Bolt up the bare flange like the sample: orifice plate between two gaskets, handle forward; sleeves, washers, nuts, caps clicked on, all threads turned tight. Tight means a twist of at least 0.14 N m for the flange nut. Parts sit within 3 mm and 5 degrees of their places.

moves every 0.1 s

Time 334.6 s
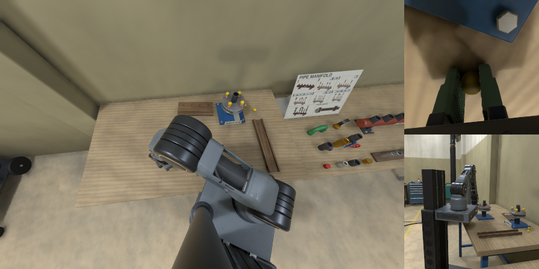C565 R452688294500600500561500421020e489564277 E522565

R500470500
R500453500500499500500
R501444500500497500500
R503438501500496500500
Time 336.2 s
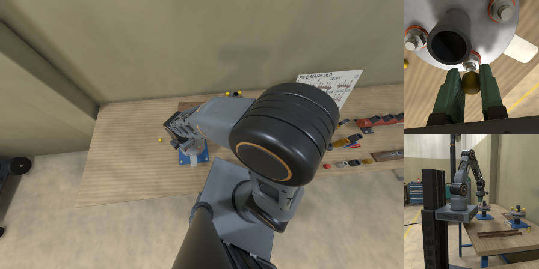C565 R477646306500600500570500428020e522536269 E522565

R500505500
R500510500
R500513500
R500512500
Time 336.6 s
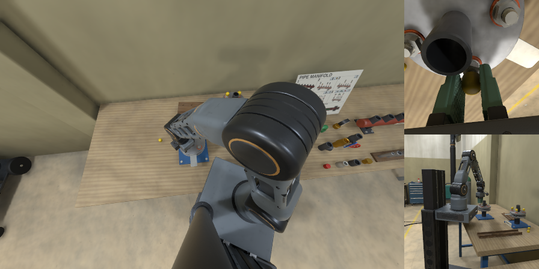C565 R477650306500600500570500428020e521537270 E522565

R500510500
R500509500
hold
R500506500500500500500
hold
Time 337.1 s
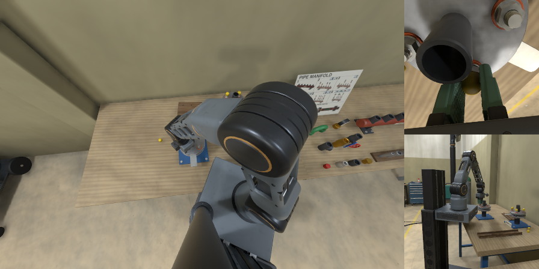C565 R477652306500600500570500428020e519538272 E522565

hold
R500502500
R500500500
R500499500
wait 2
R500499500500500500513
hold
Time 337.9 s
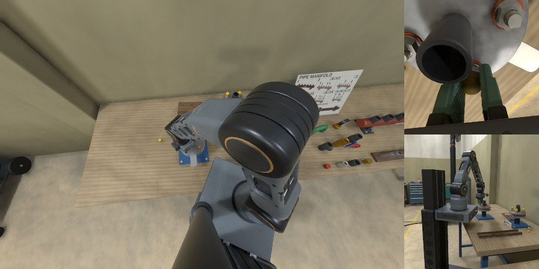C565 R477652306500600500570500428020e519538271 E522565

hold
hold
hold
hold
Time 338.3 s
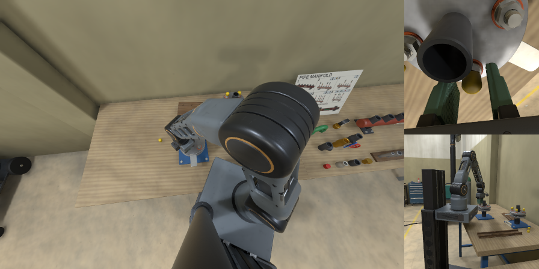C565 R477652306500600500570500428033e519537271 E522565

R500492500500502500500
R500479500500506500500
R492469504500512500500
R478467512500520500500
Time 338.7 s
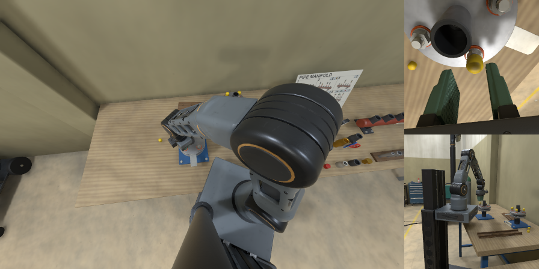C565 R475642308500600500560500420033e523535269 E522565

R465483520500525500500
R458511524500528500500
R456534524499528500500
R456544524500528500500
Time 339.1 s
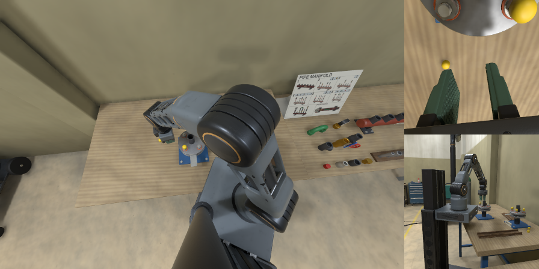C565 R457648317500600500523500403033e512543276 E522565

R458546523500529500500
R459546523500529500500
R460545522501527501500
R462544521501526501500
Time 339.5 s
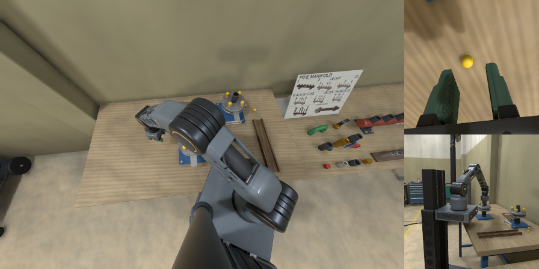C565 R440666327500600500483500402033e496563286 E522565

R469536517501522501500
R478526512500515500500
R487516507500509500500
R493509504501505501500
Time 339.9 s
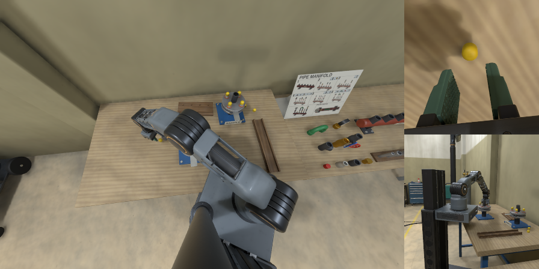C565 R432675331501600500464500407033e489578291 E522565

R497505502501503501500
hold
hold
hold
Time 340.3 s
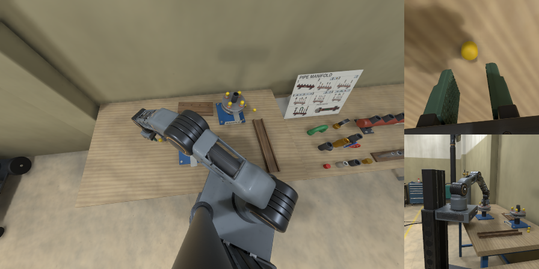C565 R431677332500600500461500408033e488580291 E522565

R506509498
R511519496
R510523496
R505520498
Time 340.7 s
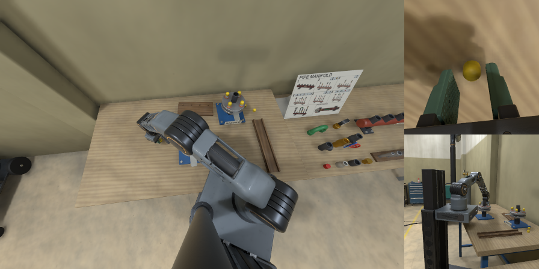C565 R434683331500600500461500408033e488581292 E522565

R502515499
R501509500
R500504500
hold
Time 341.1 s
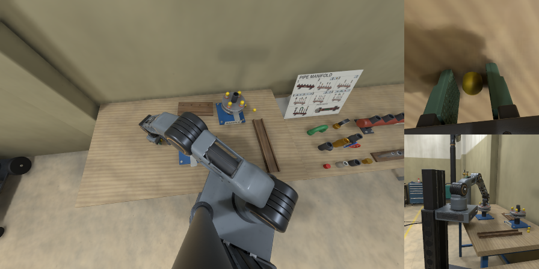C565 R435688331500600500461500408033e488584292 E522565

hold
hold
R500500500500500500467
hold
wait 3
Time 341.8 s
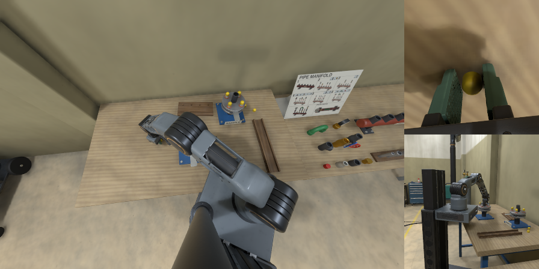C565 R434688330500600500461500408022e487584292 E522565

hold
hold
hold
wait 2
R500487500
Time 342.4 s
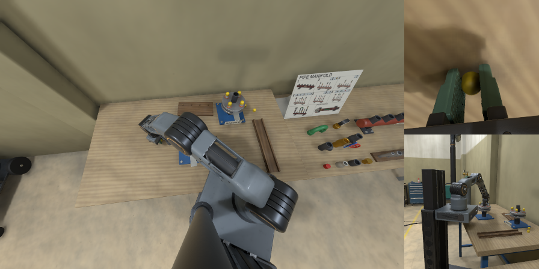C565 R435687330500600500461500408020e487584292 E522565

R501472500
R504458499500501500500
R509451498500503500500
R517447498499504500500
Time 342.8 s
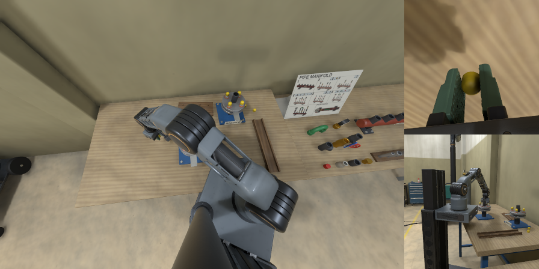C565 R437669330499600501459500409020e492572290 E522565

R526448496499504499500
R535454494500504499500
R543460493500504499500
R549466492499503500500
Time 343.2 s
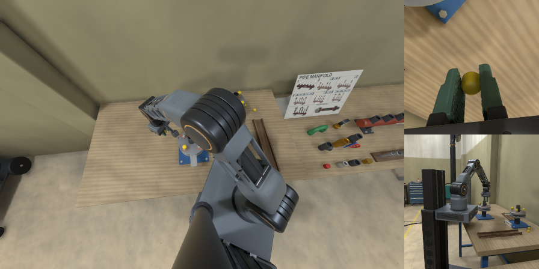C565 R450652328500600501454500411020e504553284 E522565

R552472492499503500500
R550481492500503499500
R545489492500503499500
R531499495500502499500
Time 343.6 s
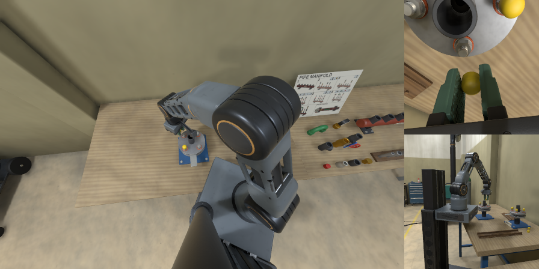C565 R472643324499600500450500414020e518541278 E522565

R518507497500502499500
R507509499
R502507500
hold
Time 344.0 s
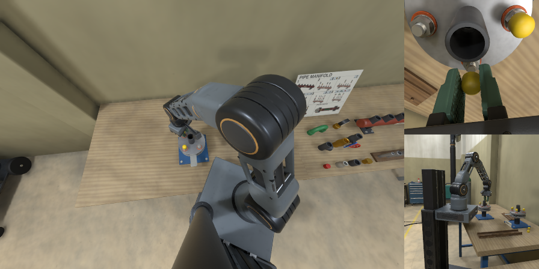C565 R475646324500600500449500414020e519540278 E522565

hold
hold
R500505500
R500510500
R500512500
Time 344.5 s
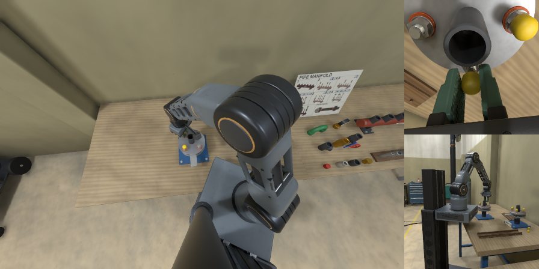C565 R475648324500600500449500414020e518541279 E522565

R500511500
R500510500
R500509500
R500506500
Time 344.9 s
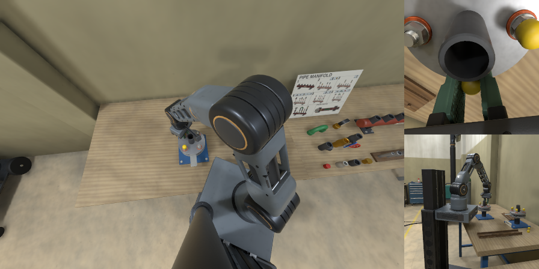C565 R475652324500600500449500414020e516543281 E522565

hold
hold
R500502500
R500499500
hold
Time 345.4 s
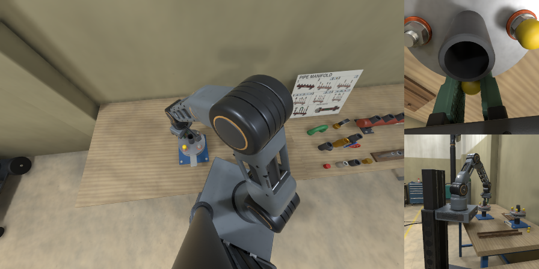C565 R475652324500600500449500414020e517542280 E522565

hold
R500498500500500500513
hold
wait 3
R500500500
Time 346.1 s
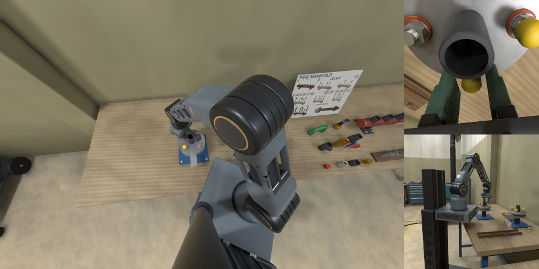C565 R475651324500600500449500414033e517542280 E522565

R500499500
R501487500
R503472501
R511459506
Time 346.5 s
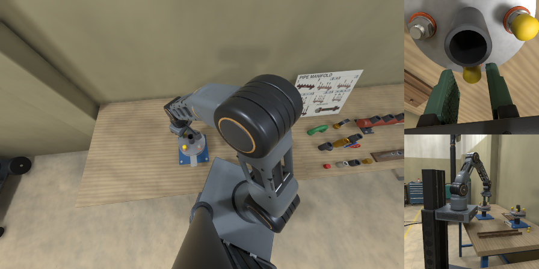C565 R476646324500600500449500414033e520540278 E522565

R521454512
R535461520
R546474526
R553489530499501500500
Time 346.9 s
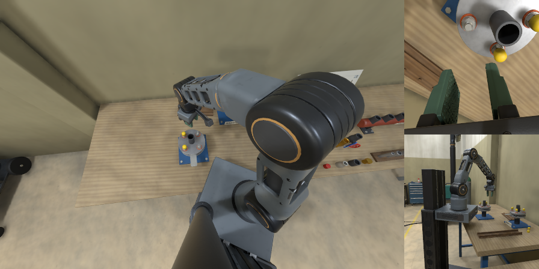C565 R489630332500600501448500414033e530535273 E522565

R556499531
R556504531
R556506532
R556508532
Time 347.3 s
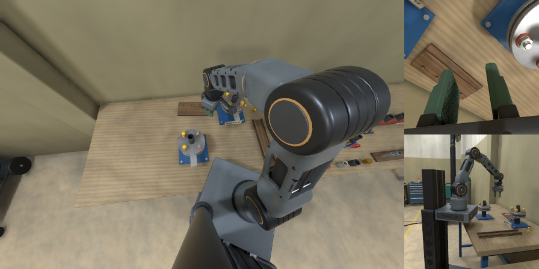C565 R512630345499600500448499415033e537535278 E522565

R556508531
R556508531
R556508532501500500500
R557508532
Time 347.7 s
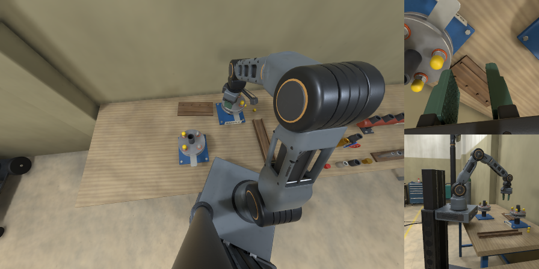C565 R536633357499600500448499415033e544539286 E522565

R557508532
R556508531500501499500
R555509531
R556512532
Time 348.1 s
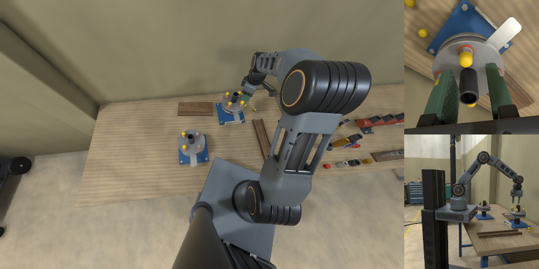C565 R557635369499600499447499415033e553546297 E522565

R555516531
R551525529
R545535526
R535548520501500500500
